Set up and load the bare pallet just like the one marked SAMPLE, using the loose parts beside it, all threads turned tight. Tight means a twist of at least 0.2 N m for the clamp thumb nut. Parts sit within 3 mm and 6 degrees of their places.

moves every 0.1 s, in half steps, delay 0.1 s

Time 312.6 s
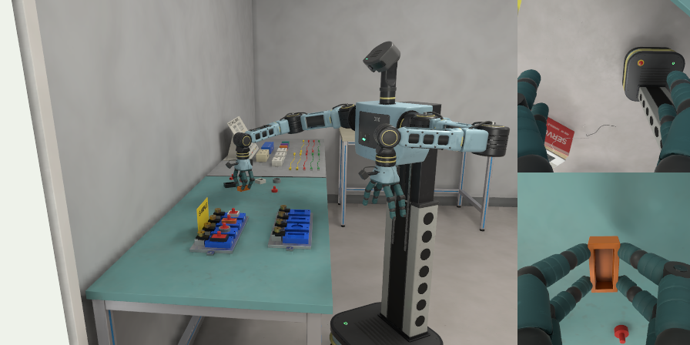C515 R479632706499600500434499575022t518481630i519519631m481519631r481481630e542566749 L593605543500600500462500593112t519566631i519434631m481434631r481566631e669556544

R602456366500384498500
R602478364500382498500
R602490364500380498500e478500445
R604496365500380498500e474500430
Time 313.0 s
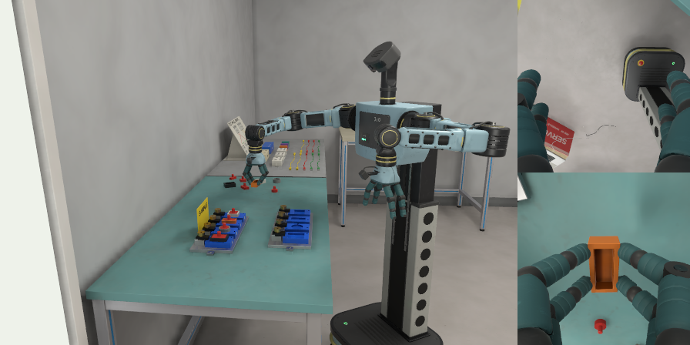C515 R495623685499600500403499523022t518481630i519519631m481519631r481481630e541564746 L593605543500600500462500593112t519566631i519434631m481434631r481566631e669556544

R605498363500380498500e476502422
R605498363498382498500e478506412
R605498363498382498500e480502401
R602502366498382498500
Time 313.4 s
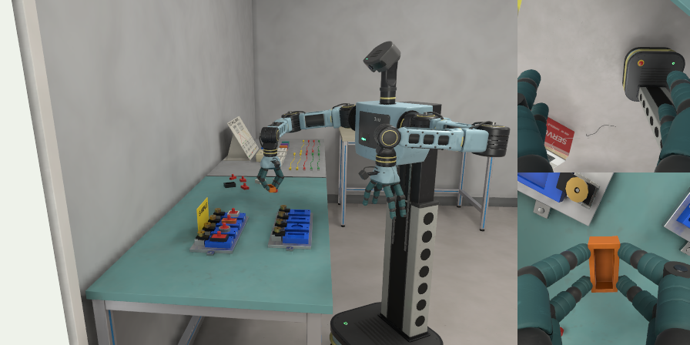C515 R513622660499600501413499451022t518481630i519519631m481519631r481481630e536564731 L593605543500600500462500593112t519566631i519434631m481434631r481566631e669556544

R599516370500384498500
R594534375500390498500
R582564395498408498500
R566586419498428500500
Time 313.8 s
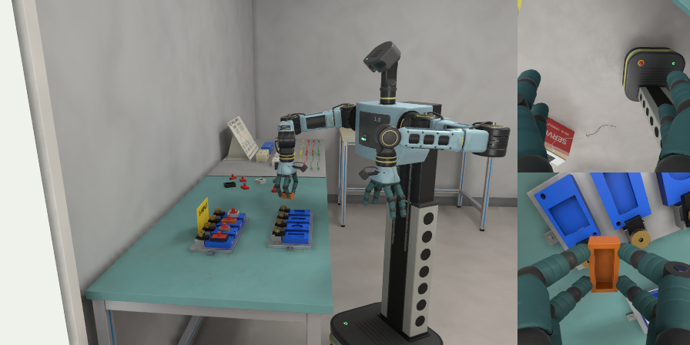C515 R528626639500600501459501409022t518481630i519519631m481519631r481481630e536567713 L593605543500600500462500593112t519566631i519434631m481434631r481566631e669556544

R542584449498452500500
R523568474
R510540490
R504522499498496502500
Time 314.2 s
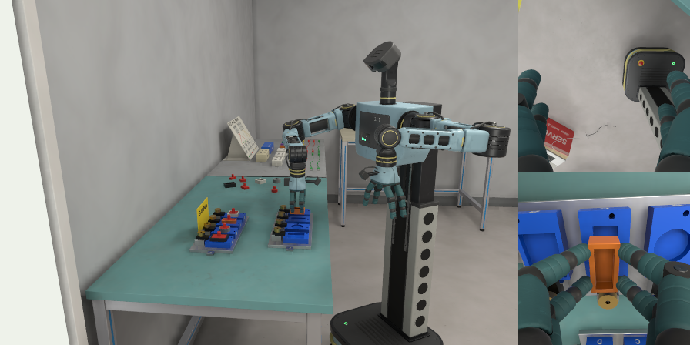C515 R535638630500600501484501401022t518481630i519519631m481519631r481481630e538572705 L593605543500600500462500593112t519566631i519434631m481434631r481566631e669556544

hold
hold
hold
hold
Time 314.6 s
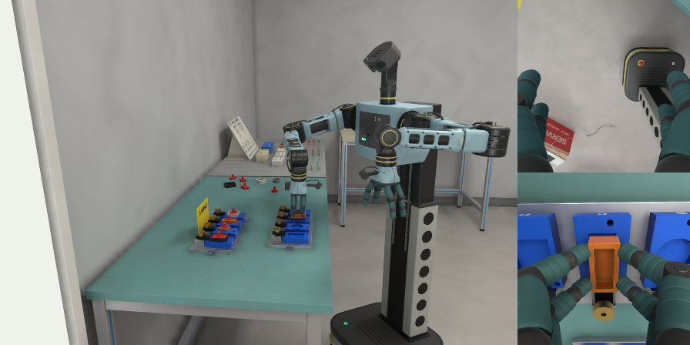C515 R535640630500600500486500401022t518481630i519519631m481519631r481481630e538573705 L593605543500600500462500593112t519566631i519434631m481434631r481566631e669556544

hold
R501498504
R501498506
hold
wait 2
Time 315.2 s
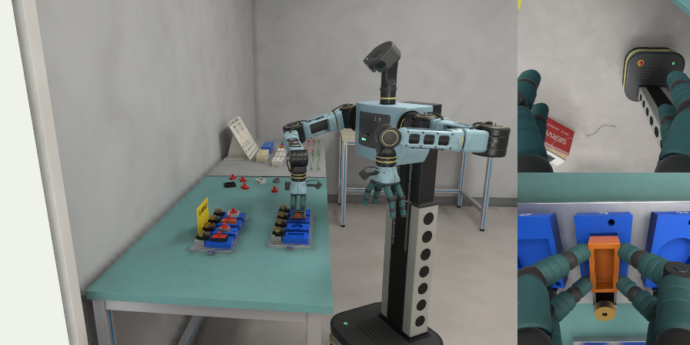C515 R535640630500600500485500401022t518481630i519519631m481519631r481481630e538573706 L593605543500600500462500593112t519566631i519434631m481434631r481566631e669556544

R500504502498500500500
R502508502496498499500
R501510504
R501512504
R501514504
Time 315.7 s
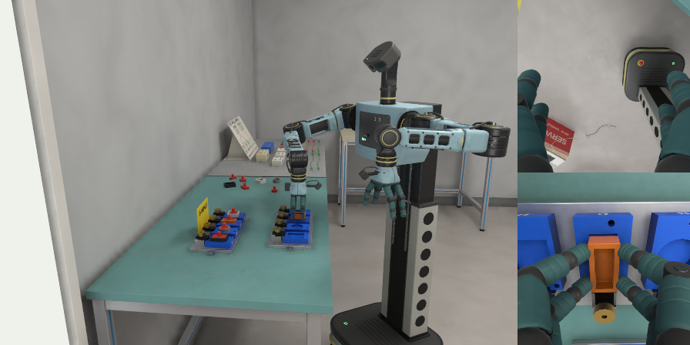C515 R535641630500600499486499401022t518481630i519519631m481519631r481481630e538573707 L593605543500600500462500593112t519566631i519434631m481434631r481566631e669556544

R500514502e501500496
R502510502
hold
R502502502
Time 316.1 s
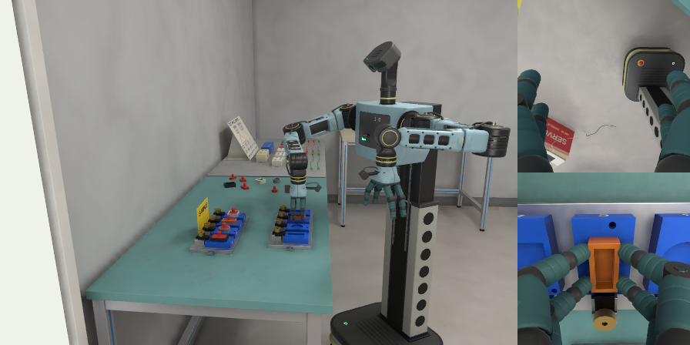C515 R535643630500600499486499401022t518481630i519519631m481519631r481481630e538574706 L593605543500600500462500593112t519566631i519434631m481434631r481566631e669556544

Rt500515495i500472486
hold
hold
Rt500508498i500485495m500486495r500514496
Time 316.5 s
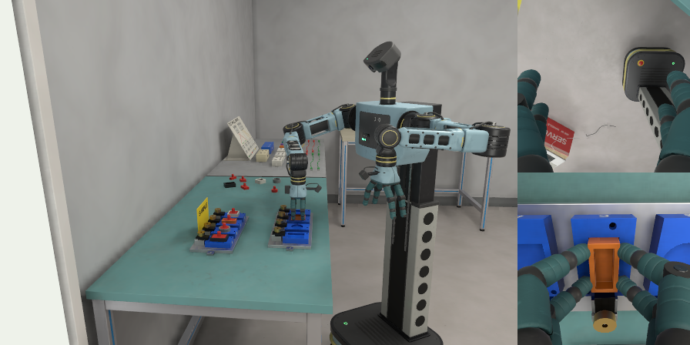C515 R535643630500600499486499401022t518481630i519519630m481519631r481481630e538574706 L593605543500600500462500593112t519566631i519434631m481434631r481566631e669556544

Rt500501500i500501500m500501500r500501500
Rt500498500i500503500m500502500r500498500
Rt500497499i500503500m500503500r500497499
hold
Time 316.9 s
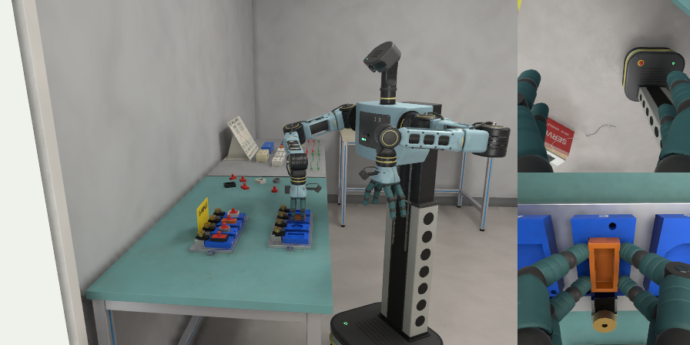C515 R535643630500600499486499401026t518479631i519522631m481522631r481479631e538574706 L593605543500600500462500593112t519566631i519434631m481434631r481566631e669556544

Rr500499500
Rt500499500i500501500m500501500r500499500
Rt500499501i500502500m500502500r500498501
Rt500498501
Rr500498501
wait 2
R501486504
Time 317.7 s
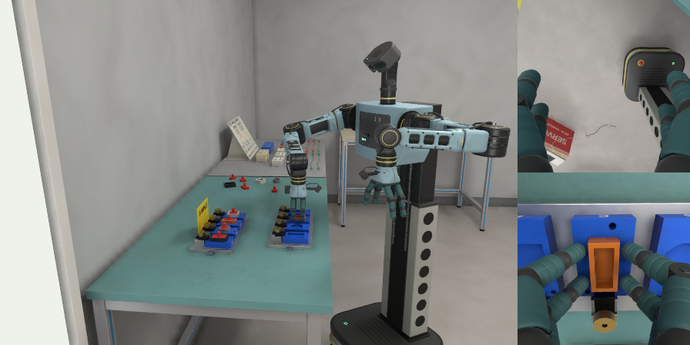C515 R535643630500600499486499401033t518476631i519525631m481525631r481476631e538574706 L593605543500600500462500593112t519566631i519434631m481434631r481566631e669556544

R500468510t500493500i500507500m500506500r500492500
R495442530500504500500t500489500i500511500m500510500r500488500
R488426555500508500500r500490500
R481430590500512500500i500506500
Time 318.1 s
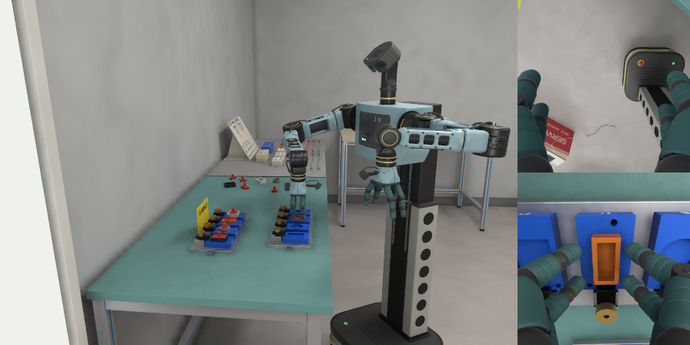C515 R535638632500600498485498401047t518468631i519531631m481531631r481469631e537571711 L593606543500600500463500593112t519566631i519434631m481434631r481566631e669556544

R474448621500514498500m500503500
R469470645502518498500e504476631
R467486659502520498500e518478644
R466494664502520498500
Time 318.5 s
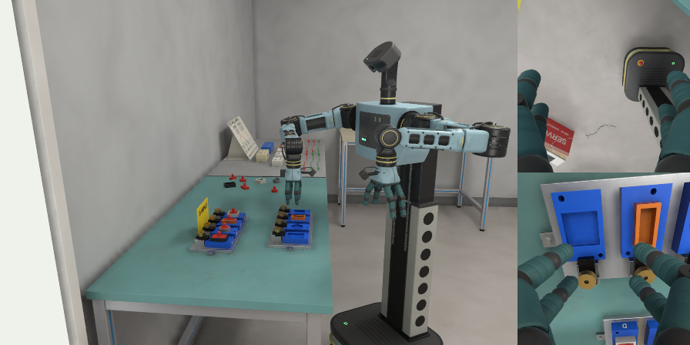C515 R530630651500600498477498403054t518465631i519535631m481534631r481465631e537567731 L593605543500600500462500593112t519566631i519434631m481434631r481566631e669556544

R465498666502520498500
R465498666502520498500
R465500666502520498500
R465500666502520498500
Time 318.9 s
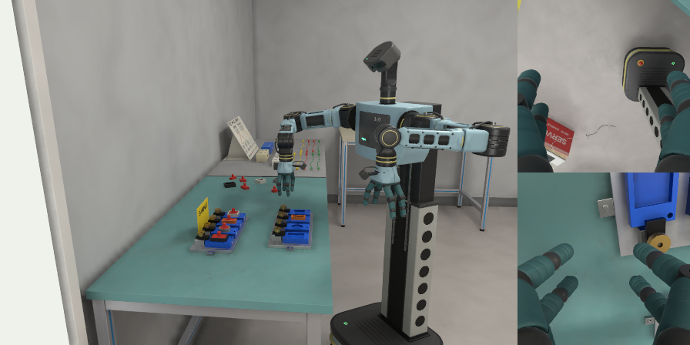C515 R524629676500600498467498406054t518465631i519535631m481535631r481465631e545564754 L593605543500600500462500593112t519566631i519434631m481434631r481566631e669556544

R467500669502522498500
R467500669502522500500
R465502668502522500500
R465504666502520500500
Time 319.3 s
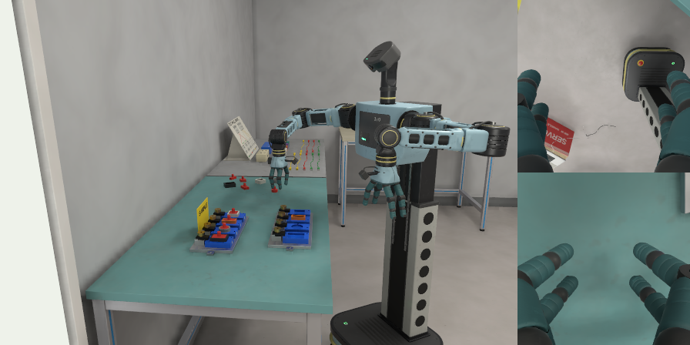C515 R518630703500600498456498410054t518465631i519535631m481535631r481465631e558561771 L593605543500600500462500593112t519566631i519434631m481434631r481566631e669556544

R465506666502520500500
R465510666502520500500
R465514666502520500500
R465516666502520500500
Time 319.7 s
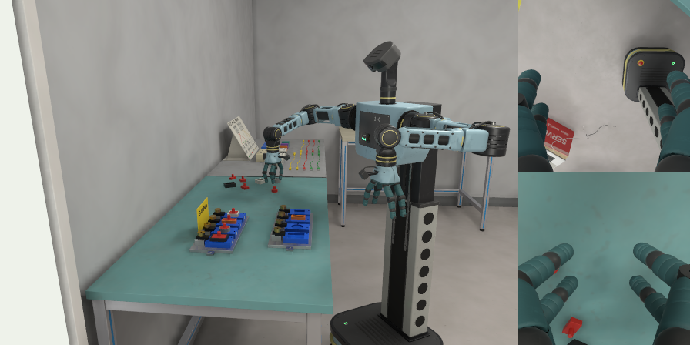C515 R512631729500600498446499416054t518465631i519535631m481535631r481465631e570558779 L593605543500600500462500593112t519566631i519434631m481434631r481566631e669556544

R465518666502520500500
R466518664502522500500
R466518664504522501500
R466516664504522501500
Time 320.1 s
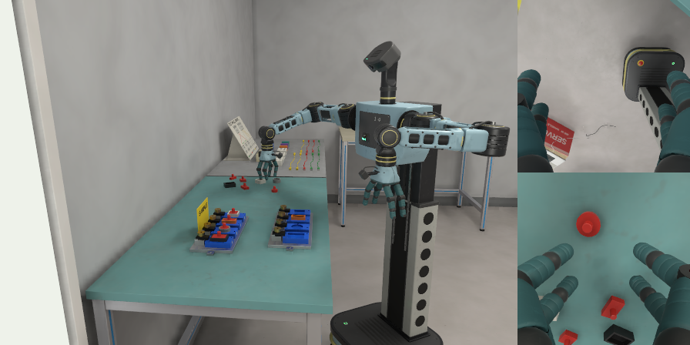C515 R506634755500600498437499422054t518465631i519535631m481535631r481465631e575557781 L593605543500600500462500593112t519566631i519434631m481434631r481566631e669556544

R466516663504520501500
R468516653502518500500
R473516635502516500500
R479514604502514500500
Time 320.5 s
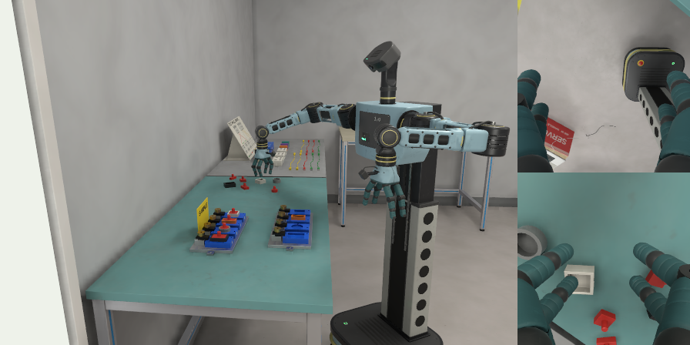C515 R500637781501600499429500430054t518465631i519535631m481535631r481465631e572559780 L593605543500600500462500593112t519566631i519434631m481434631r481566631e669556544

R485510570
R493506539
R497502518504502503500
hold
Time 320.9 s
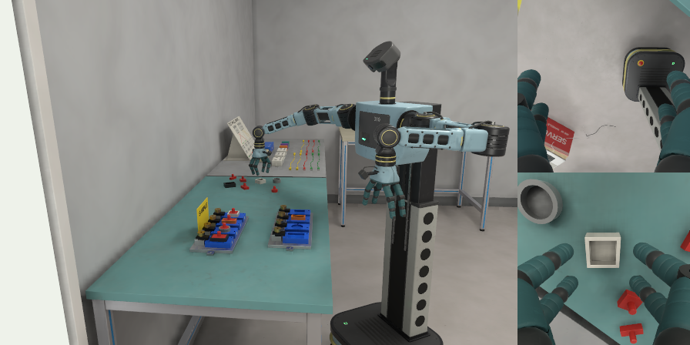C515 R497639793501600499426500433054t518465631i519535631m481535631r481465631e568561778 L593605544500600500462500593112t519566631i519434631m481434631r481566631e669556544

hold
hold
R502498498500500500500
hold
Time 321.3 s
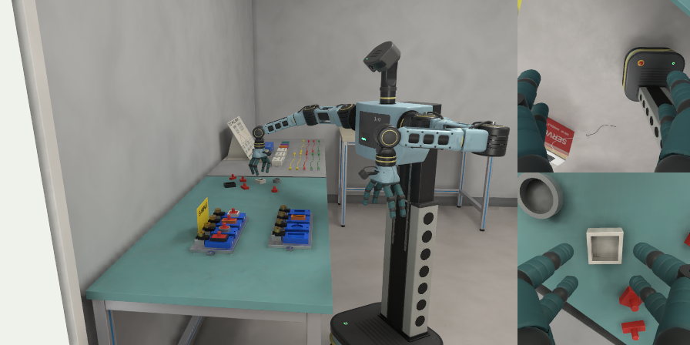C515 R497639793500600500425500433054t518465631i519535631m481535631r481465631e568560778 L593605543500600500462500593112t519566631i519434631m481434631r481566631e669556544

R502508498
R502528498
R502544498
R502552498
R502548498
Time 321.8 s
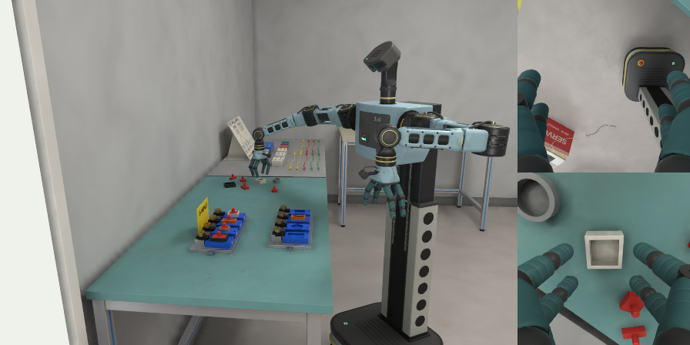C515 R497643793500600500425500433054t518465631i519535631m481535631r481465631e567562777 L593605543500600500462500593112t519566631i519434631m481434631r481566631e669556544

R502538498
R502524500
hold
hold
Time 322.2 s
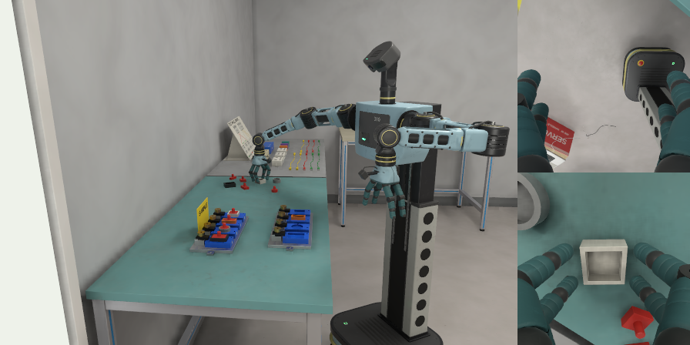C515 R497649793500600500425500433054t518465631i519535631m481535631r481465631e565564775 L593605544500600500462500593112t519566631i519434631m481434631r481566631e669556544

hold
Rt500512500i500488500m500488500r500512500
hold
Rt500502500i500497500m500497500r500504500
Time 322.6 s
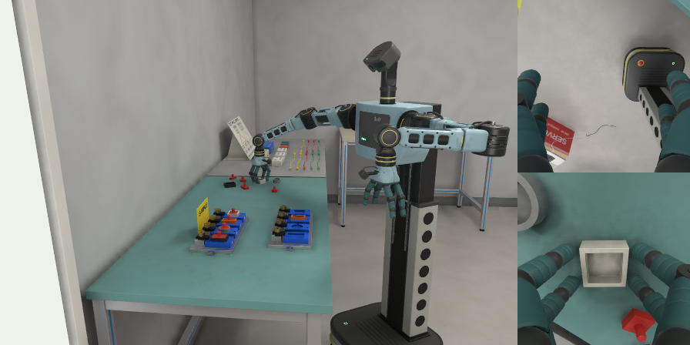C515 R497650793500600500425500433044t518470631i519530631m481530631r481469631e565564775 L593605543500600500462500593112t519566631i519434631m481434631r481566631e669556544

Rt500506498i500488497m500488497r500512497
Rt500514495i500476492m500477492r500523492
Rt500519494i500470489m500470489r500529489
Ri500472490
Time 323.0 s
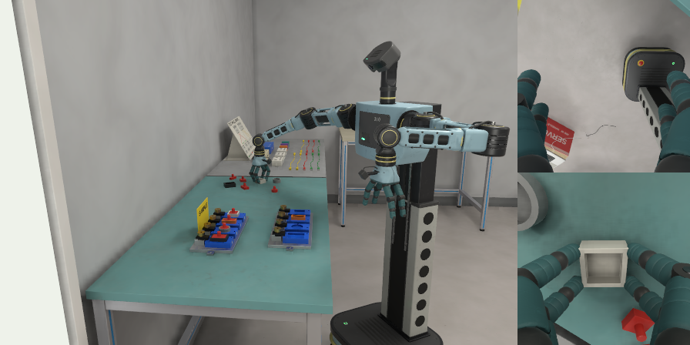C515 R497650793500600500425500433038t518473630i519527631m481527631r481473631e565564775 L593605544500600500462500593112t519566631i519434631m481434631r481566631e669556544

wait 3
R502498498
R505498497
hold
hold
R502498498
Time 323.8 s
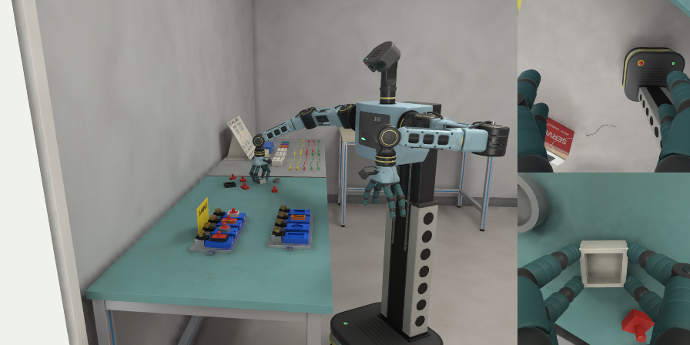C515 R497650792500600500425500433038t518473630i519527631m481527631r481473631e565564776 L593605544500600500462500593112t519566631i519434631m481434631r481566631e669556544

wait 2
R503484496
R503464492
R511434474500496500500
R518410446500492500500
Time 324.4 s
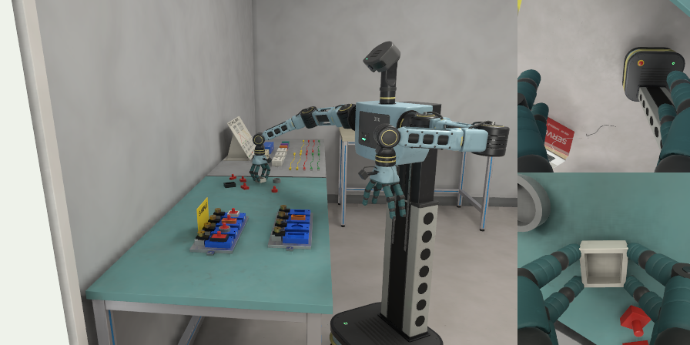C515 R497645791500600500426500433038t518473630i519527631m481527631r481473631e568562777 L593605544500600500462500593112t519566631i519434631m481434631r481566631e669556544

R528406412500488500500
R536420381498484500500
R543446357498480500500
R545472344498478500500
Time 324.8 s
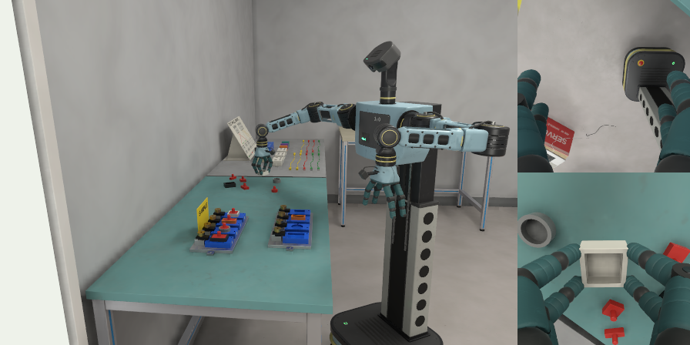C515 R501633778500600500430500428038t518473630i519527631m481527631r481473631e574557781 L593605544500600500462500593112t519566631i519434631m481434631r481566631e669556544

R548488338498476500500
R551496334498476498500
R551498334498476498500
R551498333498476498500
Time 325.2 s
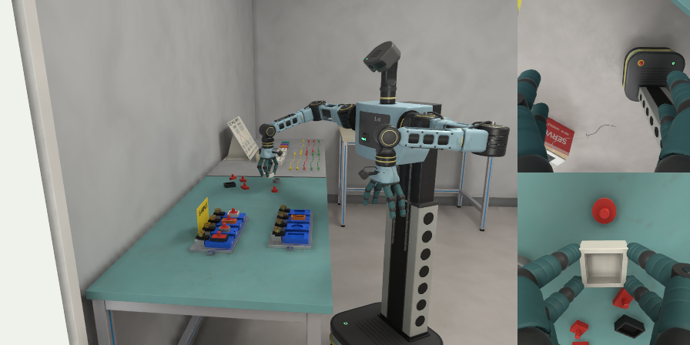C515 R509631749500600501441500419038t518473630i519527631m481527631r481473631e576556782 L593605543500600500462500593112t519566631i519434631m481434631r481566631e669556544

R551498334498476500500
R549498334498476500500
R551500334498478500500
R551500334498478500500e422530447
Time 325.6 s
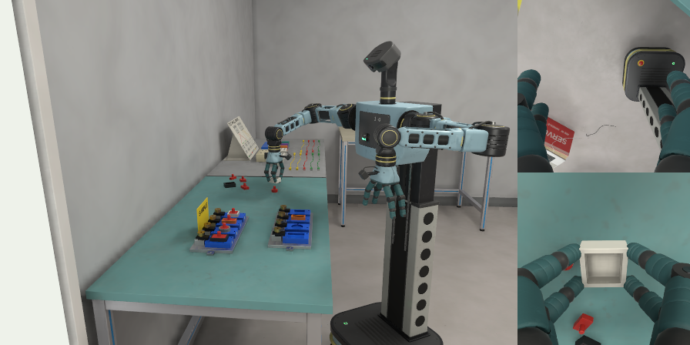C515 R517631722500600501452501412038t518473630i519527631m481527631r481473631e568560777 L593605543500600500462500593112t519566631i519434631m481434631r481566631e669556544

R551498336498476500500e417532434
R548498338498476500500e413532421
R548498338498476500500
R549498336498476500500
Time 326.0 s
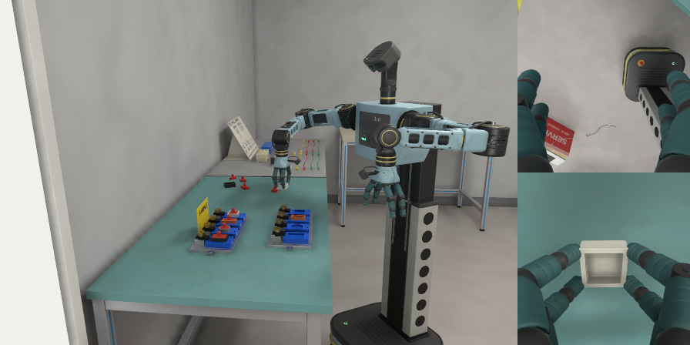C515 R525631696500600501464501407038t518473630i519527631m481527631r481473631e554566766 L593605543500600500462500593112t519566631i519434631m481434631r481566631e669556544

R551498336498476500500
R550498338498478500500
R547500342498478500500e440528365
R546504350498478500500e452522363
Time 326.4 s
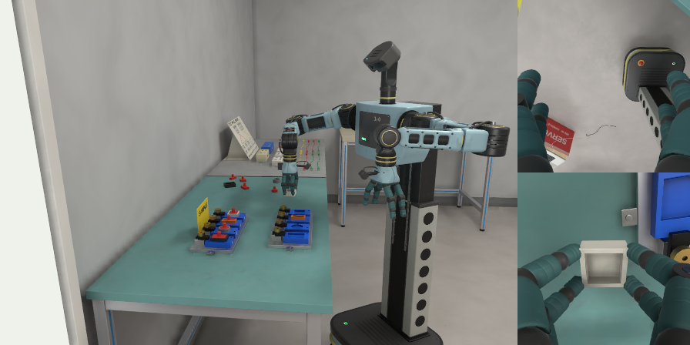C515 R532631670500600501476501403038t518473630i519527631m481527631r481473631e542572745 L593605543500600500462500593112t519566631i519434631m481434631r481566631e669556544

R540520373498482502500
R533536400498486502500
R522546437
R512544468498494500500
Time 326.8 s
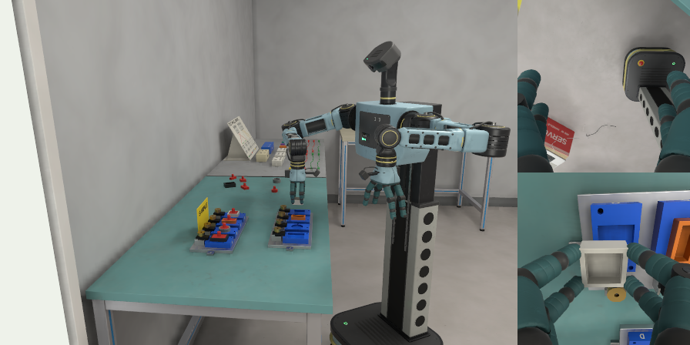C515 R538635653500600501484501401038t518473630i519527631m481527631r481473631e538574731 L593606543500600500462500593112t519566631i519434631m481434631r481566631e669556544

R504530489
hold
hold
R502502502498500502500
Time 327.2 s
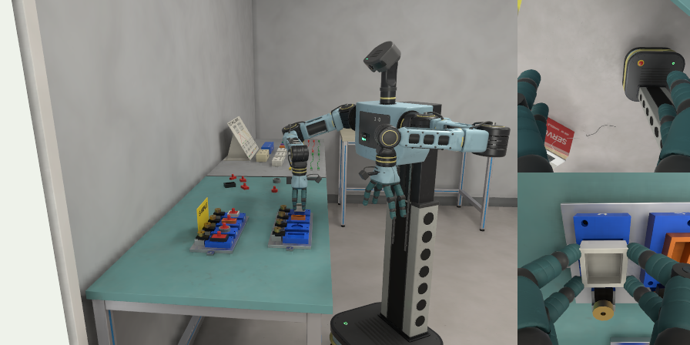C515 R538639650500600500486500401038t518473630i519527631m481527631r481473631e539577726 L593605543500600500463500593112t519566631i519434631m481434631r481566631e669556544

hold
hold
R497502504498500500500
R497506506496500499500
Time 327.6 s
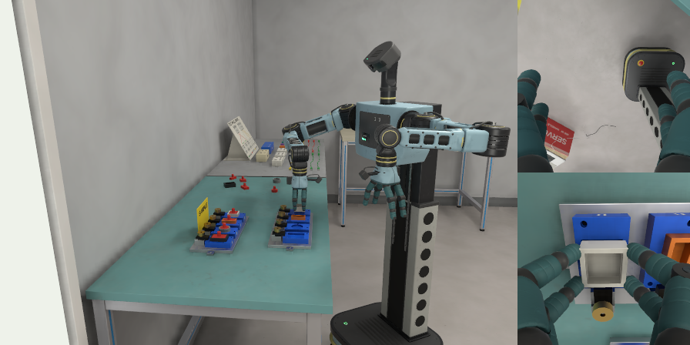C515 R538640650500600500486500401038t518473630i519527631m481527631r481473631e539577726 L593605543500600500462500593112t519566631i519434631m481434631r481566631e669556544

R497508506
hold
R500508502
R502510502
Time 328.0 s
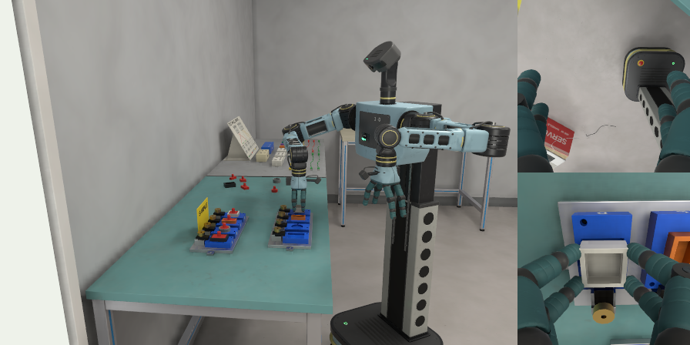C515 R538641650500600498486498401038t518473630i519527631m481527631r481473631e539578727 L593605543500600500462500593112t519566631i519434631m481434631r481566631e669556544

R502514502
R502514502
hold
R500510502
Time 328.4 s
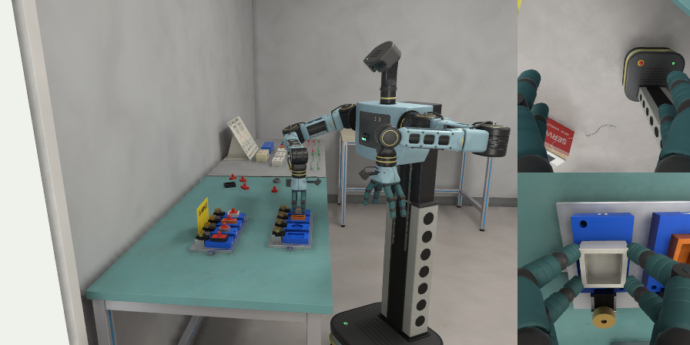C515 R538643650500600498486498401038t518473630i519527631m481527631r481473631e539579727 L593605543500600500462500593112t519566631i519434631m481434631r481566631e669556544

hold
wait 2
Rt500509498i500485496m500485496r500515496
Rt500499500i500499500m500499500r500499500
Rt500498500i500502500m500502500r500498500
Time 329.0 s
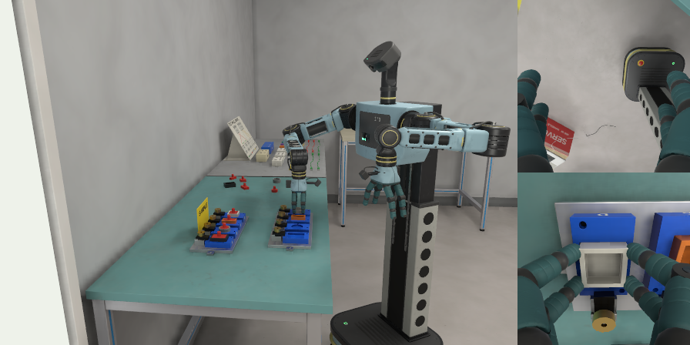C515 R538643650500600498486498401039t518473630i519527631m481527631r481472631e539579727 L593605543500600500462500593112t519566631i519434631m481434631r481566631e669556544

Rt500497500i500504500m500504500r500497500
hold
hold
Rr500499500
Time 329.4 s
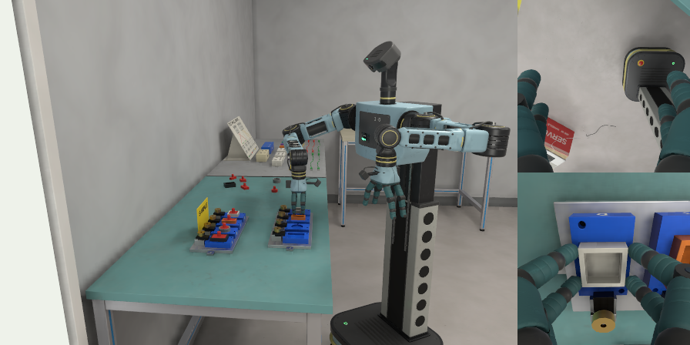C515 R538644650500600498486498401046t518469630i519531631m481531631r481468631e539579727 L593605543500600500462500593112t519566631i519434631m481434631r481566631e669556544

Ri500501500m500501500r500498500
Rt500499501i500501500m500501500
Rt500498501
Rm500501500
hold
Ri500501500
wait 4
R501500504
hold
hold
hold
R501486504
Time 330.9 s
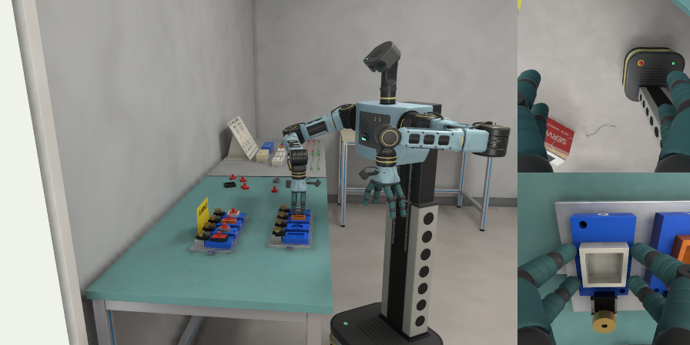C515 R538644650500600498486498401049t518467631i519532631m481532631r481468631e539579727 L593605543500600500462500593112t519566631i519434631m481434631r481566631e669556544

R501472508t500504500i500496500m500497500r500504500
R497454526500498500500t500505499i500493499m500492499r500508499
R495442548t500503500i500497500m500497500r500503500
R493450582500496498500t500506499i500490499m500490499r500510499
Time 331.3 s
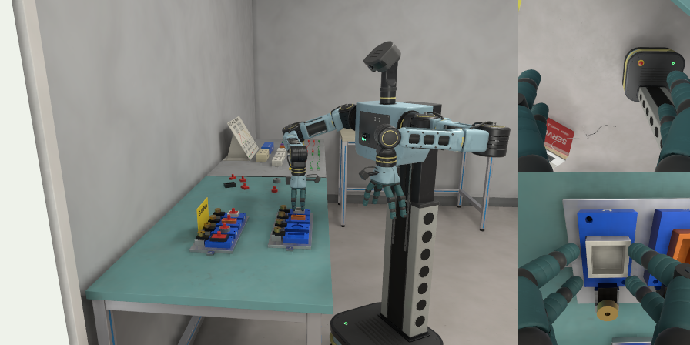C515 R537638653500600498486498401040t518471630i519528630m481527630r481473630e539577731 L593606543500600500462500593112t519566631i519434631m481434631r481566631e669556544

R490464610t500500501i500501501m500501501r500499501
R486480634500496498500e537466621
R485492650502496498500e551462629
R483498658502494500500
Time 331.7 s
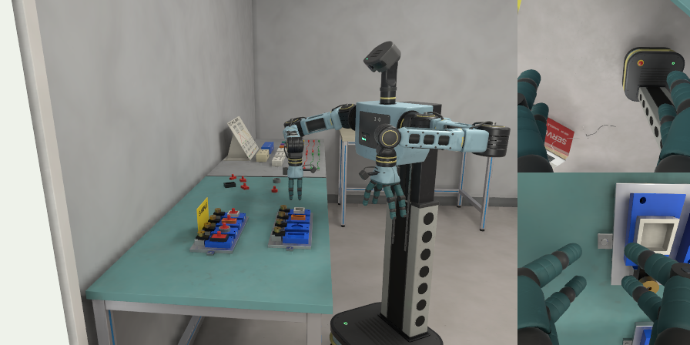C515 R535633672501600498488498401040t518472631i519528631m481527631r481473631e544571749 L593605543500600500462500593112t519566631i519434631m481434631r481566631e669556544

R485500660502494500500
R484500662502494498500m500501500r500499500
R484500662502494498500
R484500662502494498500
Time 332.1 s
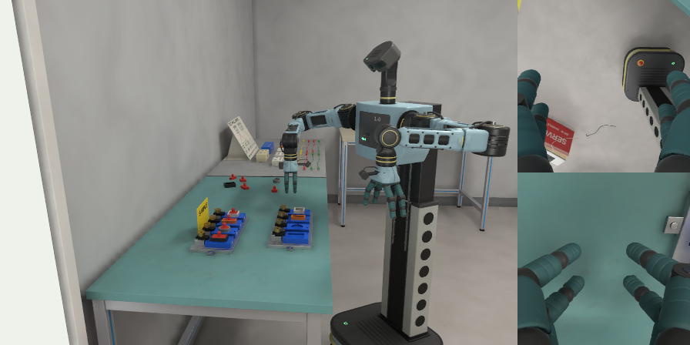C515 R532633694501600498491498400041t518472631i519529631m481528631r481472631e554567765 L593605543500600500462500593112t519566631i519434631m481434631r481566631e669555544

R484500662
R485500660502496500500
R485500660502494500500
R485502660502494500500
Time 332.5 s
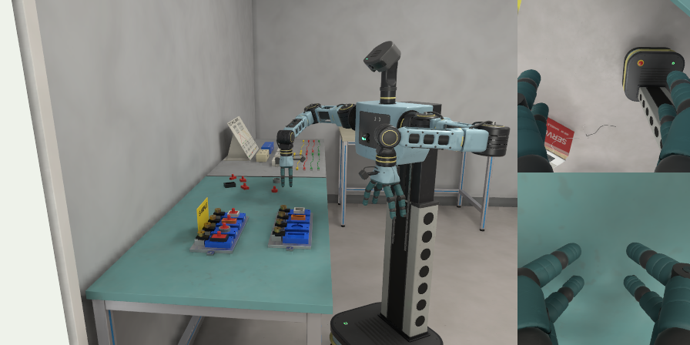C515 R529634723501600498495498400041t518472631i519529631m481529631r481471631e574557781 L593605543500600500462500593112t519566631i519434631m481434631r481566631e669555544

R485506660502494500500e578468529
R483508660e567478521
R483510660502494500500
R485510658
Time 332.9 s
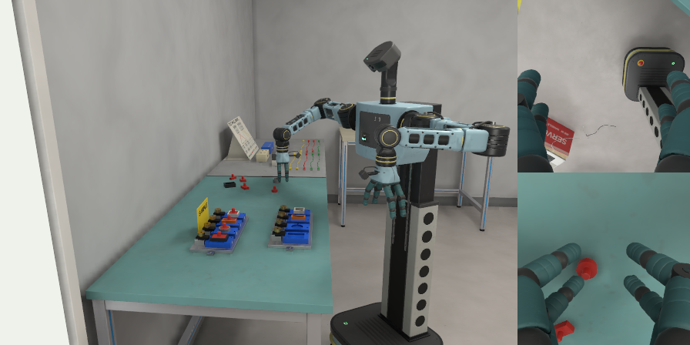C515 R526635745501600498498498400041t518472631i519529631m481529631r481471631e584553785 L593605543500600500462500593112t519566631i519434631m481434631r481566631e669556544

R485510660502494500500
R485510660504494503500
R485510656
R486510644504496503500
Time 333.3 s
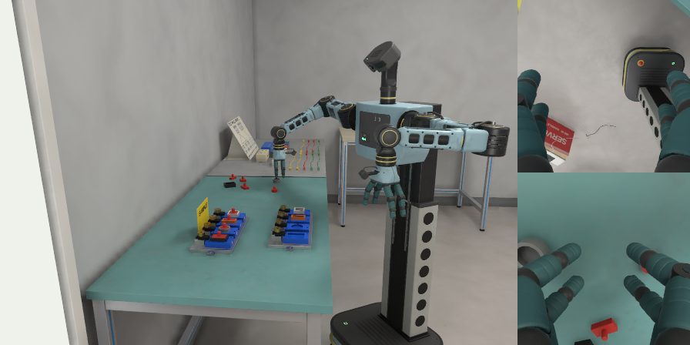C515 R522637774501600499501499400041t518472631i519529631m481529631r481471631e591550786 L593605543500600500462500593112t519566631i519434631m481434631r481566631e669556544

R489510626502496500500
R490508596502496500500
R494504566
R497502538
